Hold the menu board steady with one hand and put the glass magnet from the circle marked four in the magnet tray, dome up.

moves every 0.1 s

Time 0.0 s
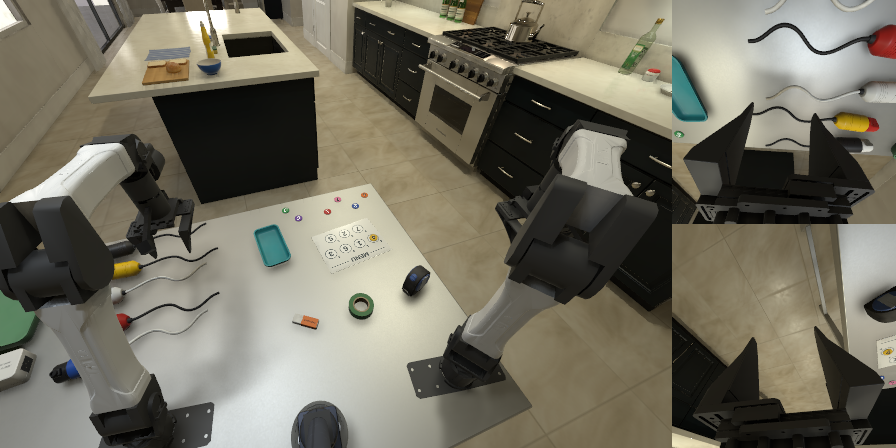C546 R603626340501600500401501483075 L399636349500600500402500482075

R500500500500500500471 L500500500500500500460
R493501504501497501500 L507501501502498499460
R482503510501493501500 L518503502504495497460
R469505517502488502500 L531503504507491495460
R458507523503483503500 L543503505509488493465
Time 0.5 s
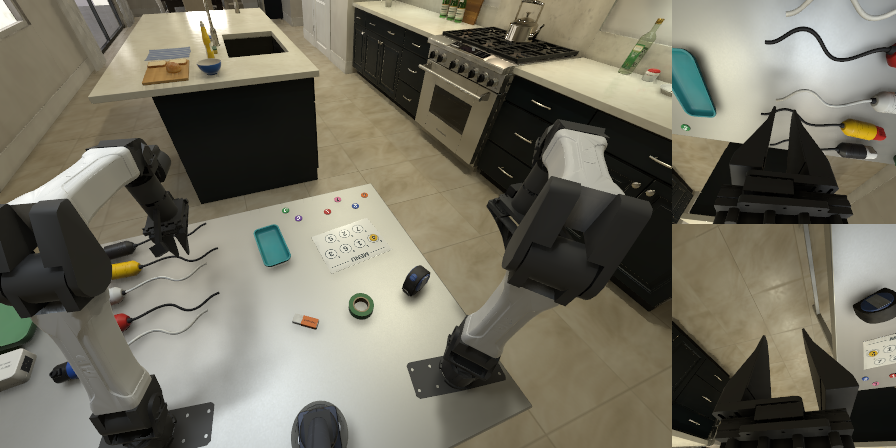C546 R597627343500600501403500475046 L405637349503600505403504477022

R452508527504481504500 L550503506511486492500
R450509528504480505500 L553503506512485492500
R449509528504480504500 L554504506512485492500
R448510527504480504500 L554504506511485492500
R448510528504480504500 L554504507511485492500
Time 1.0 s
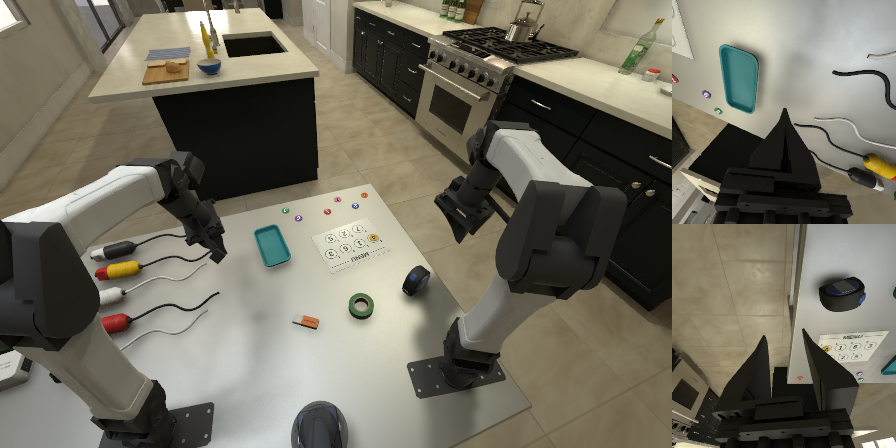C546 R572631358491599507419497442046 L432639353513595527414524456000

R448509529504480505500 L555502507512485492500
R447510530504480504500 L556503506512485492500
R448512530504480504500 L555505506511485492500
R449515529504480504500 L554506506511485491500
R450518528504479504500 L553506505512485491500
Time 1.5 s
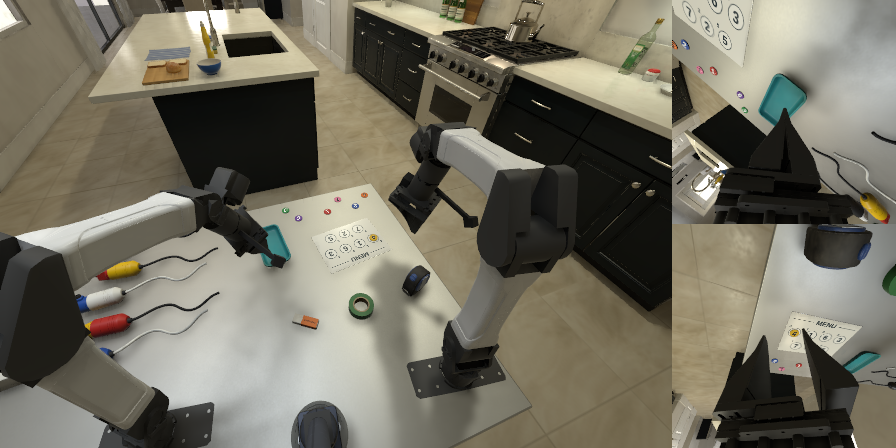C546 R548637371481598509442497418046 L457641356516586548431545443000

R451521527504479504500 L552506505512485492500
R452524527504479505500 L552507505512485492500
R457526524504481505500 L552508506512485492500
R463528521503482504500 L552511505512485492500
R472524516503485503500 L549514505511486492500
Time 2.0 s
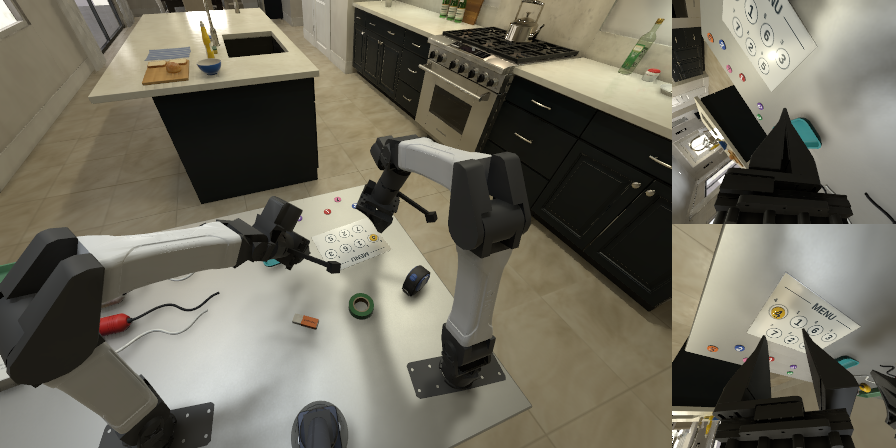C546 R529648383472596507471499404046 L482645358513573567453564439000

R480519512502490502500 L544516505510487493500
R488512507501494501500 L534514504508490494500
R494507504 L524511503506493496500
R498503502 L515507502504496497500
L508504501
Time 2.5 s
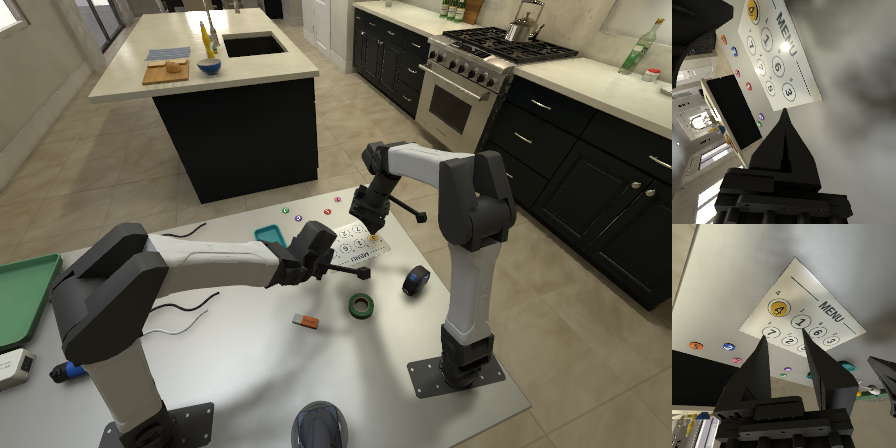C546 R525653385471596506478500402046 L495650359509565576466573441000

L504501501
L501500501500499500500
hold
hold
R499502501500499501492 L501503500
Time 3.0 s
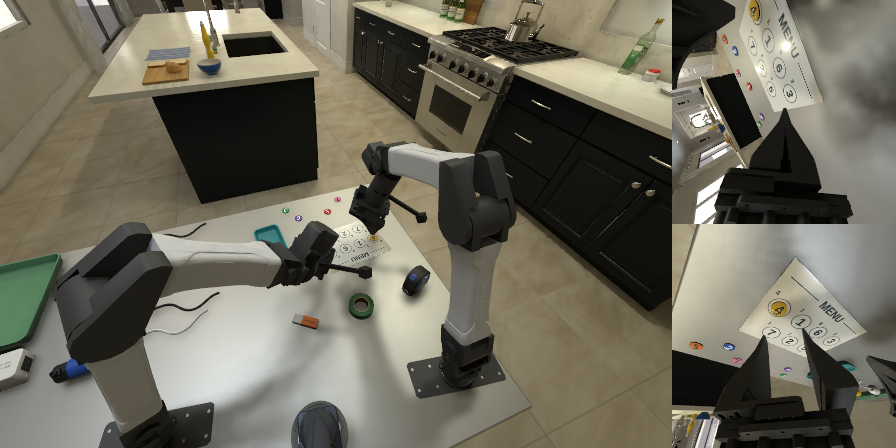C546 R525653385471595506478500402045 L495650360508565576466573441000

R501509503499499500500 L503514502501500501500
R502518504497499500500 L505525504
R502523503497500500500 L504529504501500501500
R502523503498500500500 L503525503501500501500
R501521502 L502517502
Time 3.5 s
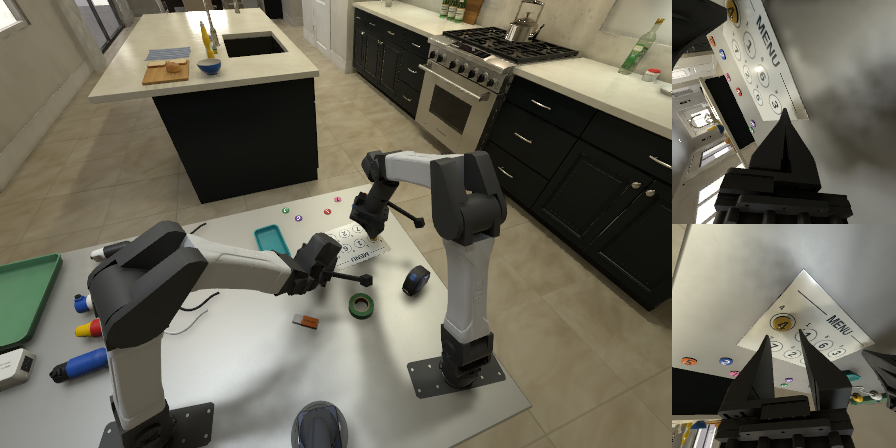C546 R526661386471596503478496402038 L497661361507564577465574442000

R500518501 L500513500500500501500
R500512500 L495515492495502505500
R500508501 L490520484491503508500
L490520483491503509500
hold
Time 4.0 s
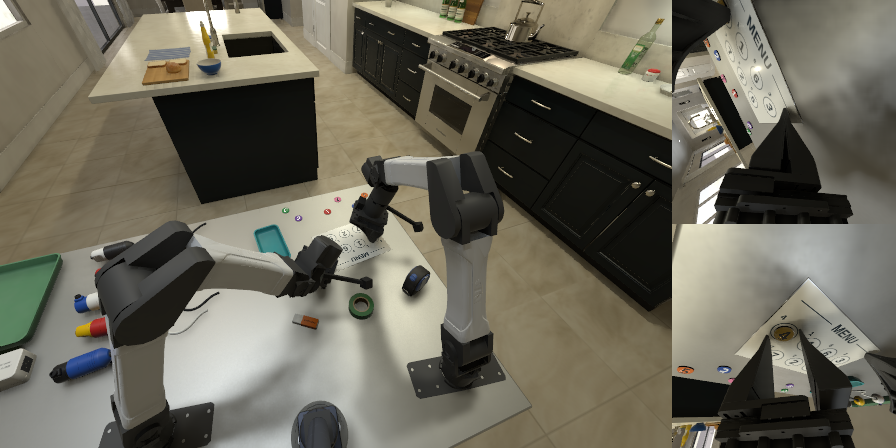C546 R526664386471596503478496402038 L497663360507565576464572441000

L489519485
R499505501500500500462
hold
R500505501
hold
R501504500
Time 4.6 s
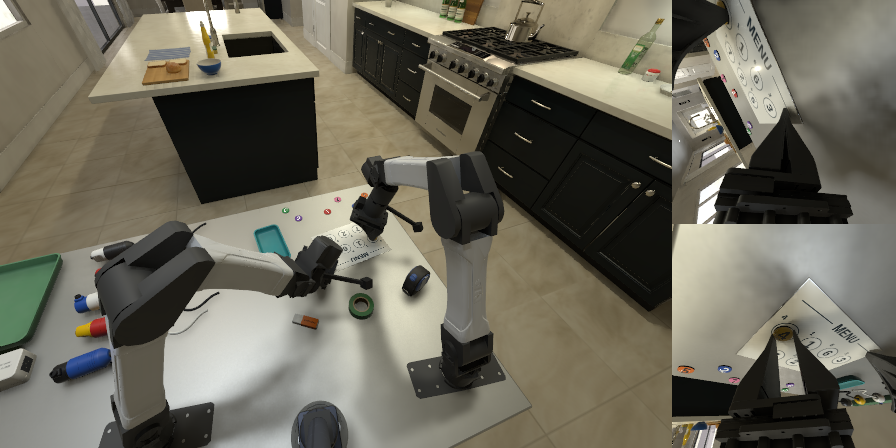C546 R525664387471596503478496403023 L497663360507565576464572441000

R501501500
R500495500
R501481499
R502470499
R501475499
R501487499
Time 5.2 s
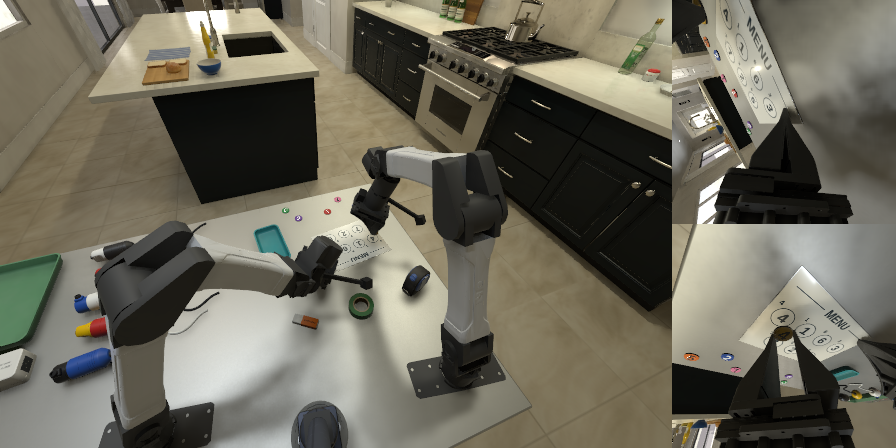C546 R525656386471596503478496402023 L497663360507565576464572441000

hold
hold
R487498499500498501500
R473496496500497502500
R458496492500496503500
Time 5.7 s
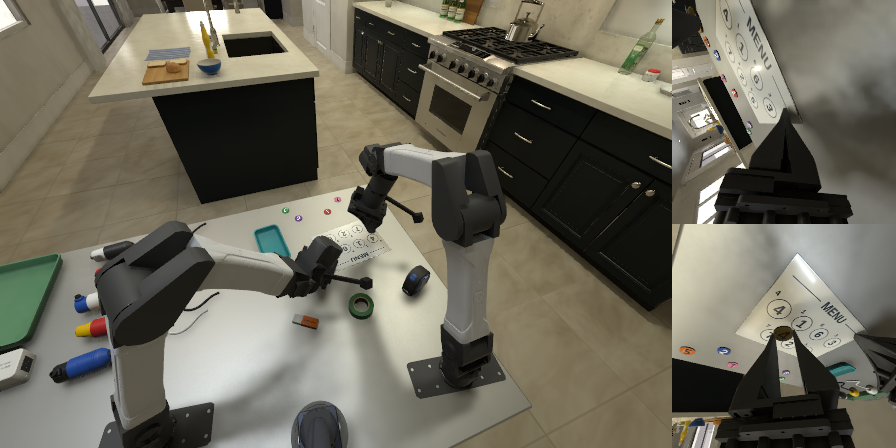C546 R521655386470595502480496402023 L497663360507565576464572441000

R447497488500495503500
R441497487500494504500
R441498487500493505500
R441498486500493505500
R441498486501494504500
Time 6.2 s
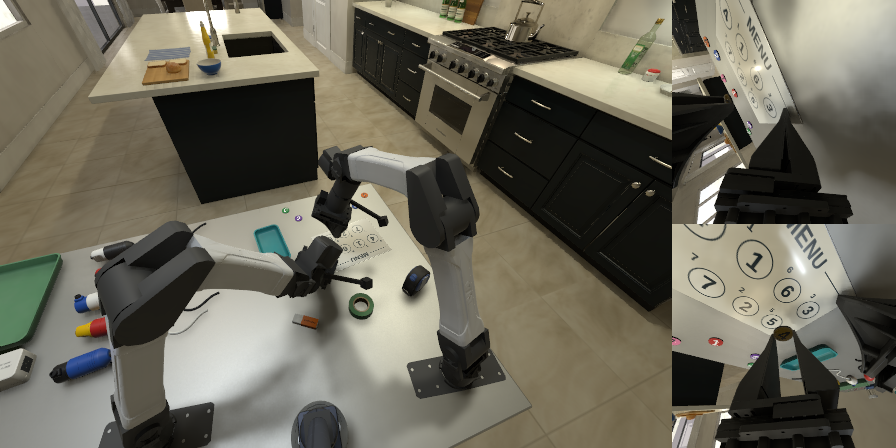C546 R495654380464593499491495401023 L497663360507565576464572441000

R441499487501494504500
R441501488500494504500
R442502488500494505500
R442501488500494505500
R446502488500494504500
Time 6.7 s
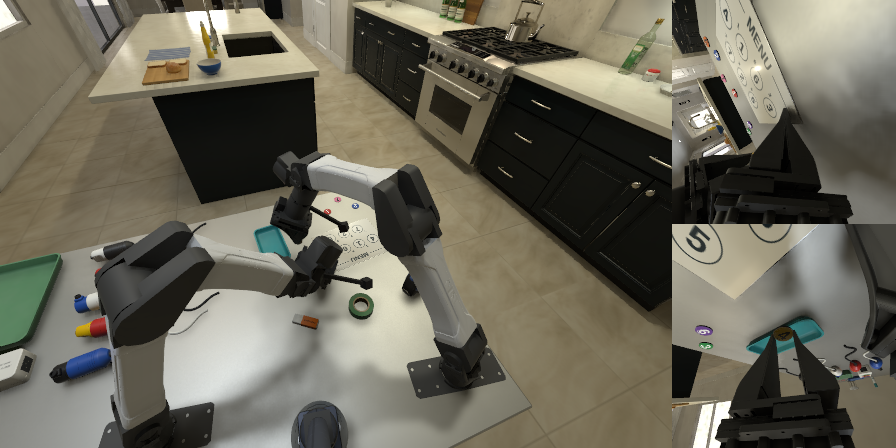C546 R468653374457590496501496400023 L497663360507565576464572441000

R452502491500494503500
R464503493500496502500
R476502495500497502500
R486501498
R493501499
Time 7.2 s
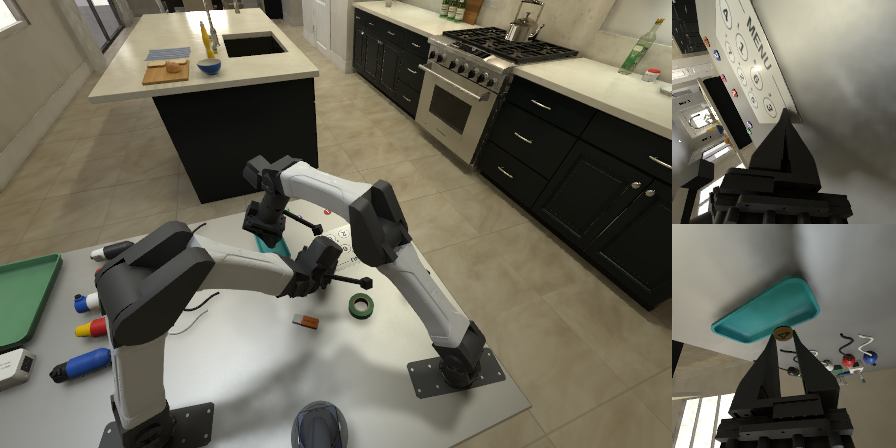C546 R453654372455589493507496400023 L497663360507565576464572441000

hold
hold
hold
R502510503
R504519506500500499500
R504522505
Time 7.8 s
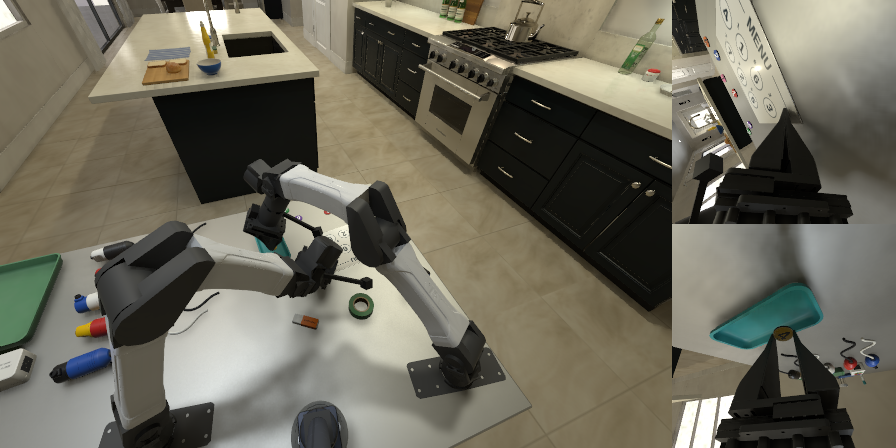C546 R453658372455589493507496400023 L497663360507565576464572441000

R502520504
R502516502
R501511501
hold
hold
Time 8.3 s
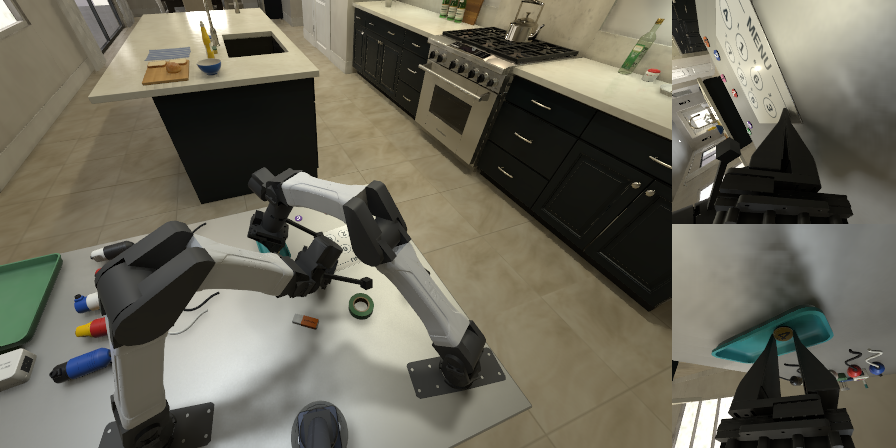C546 R453663373455589493507496400023 L497663360507565576464572441000

R500504501500500499511
hold
hold
hold
R501500500500500500500 L490518487492503507500
R501489500500500501500 L494510491496502504500
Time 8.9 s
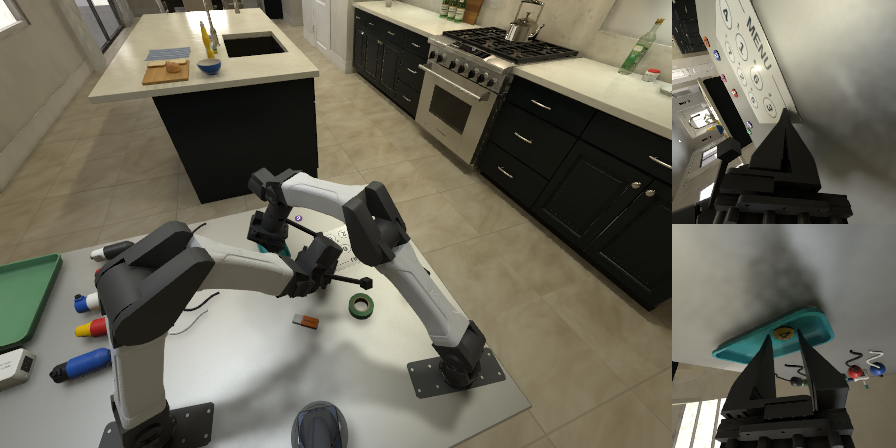C546 R453663374455589493507496400034 L497663360507565576464572441000

R501474500501500501500 L499500495499501501500
R503457498501500502500 L499488497500500501500
R506447497501500503500 L498477496499500501500
R509448494501500503500 L491466489
R511456494501500503500 L484460482
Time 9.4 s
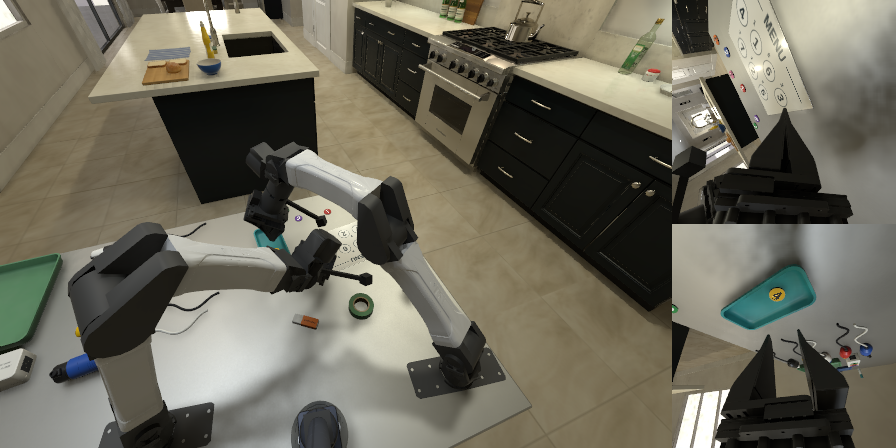C546 R456643372452588495507498400034 L495653358507565576464573441000

R508473495501500502500 L479462477
R504487498 L479470477500500500500
L485483484
hold
L497498498
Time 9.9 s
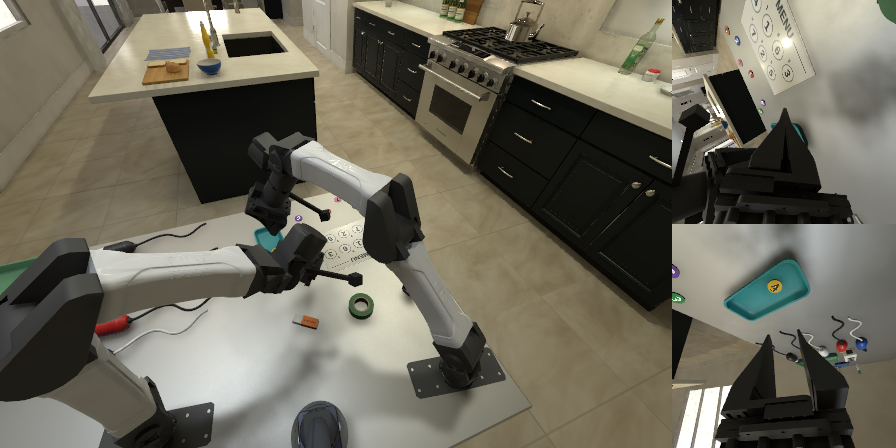C546 R457639371451587495507499400034 L488643351507565576464573442000

hold
hold
hold
hold
hold
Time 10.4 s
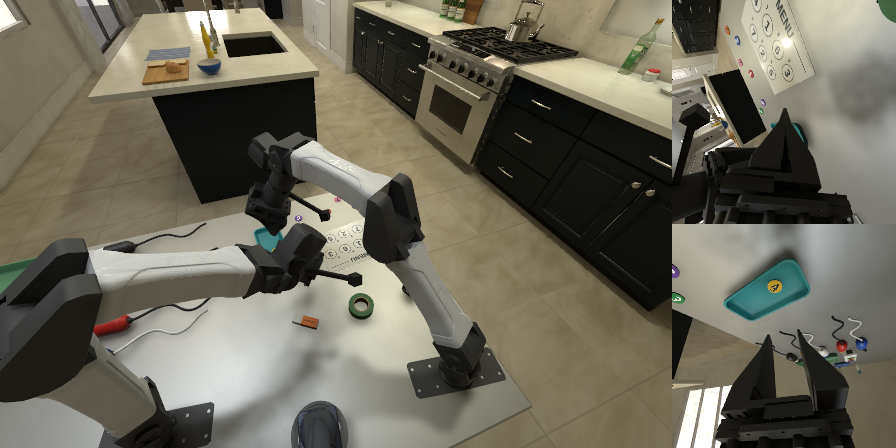C546 R457639371451587495507499400034 L488643351507565576464573442000

hold
hold
hold
hold
hold
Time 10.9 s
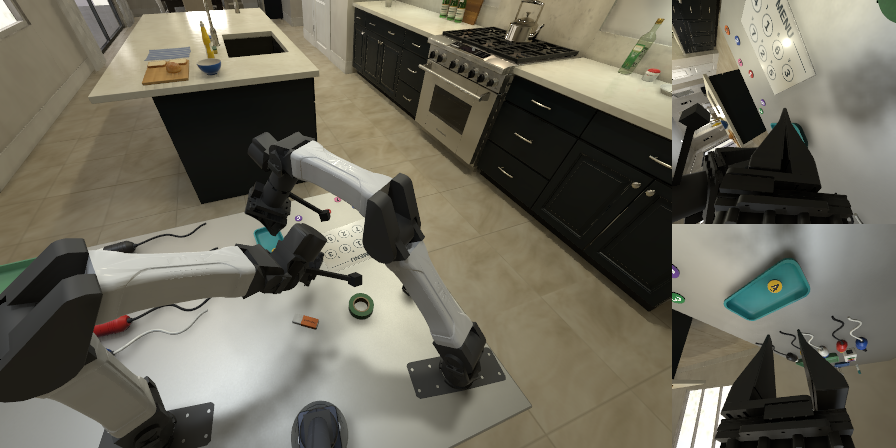C546 R457639371451587495507499400034 L488643351507565576464573442000

done
